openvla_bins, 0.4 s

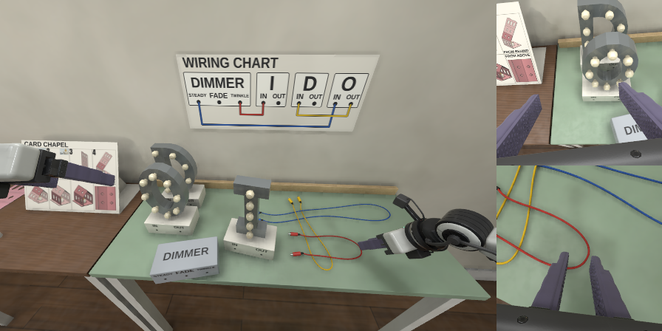R 385 252 560, -12 50 86, 96 -15 22, 31. L -367 33 379, -4 24 97, 100 -3 4, 111. Base. Head 2 34. Camera 589, 0 -83 -56

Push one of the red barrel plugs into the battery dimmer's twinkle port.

104 122 123 130 79 96 61 128 128 128 128 128 128 221 128 128 128 128 128
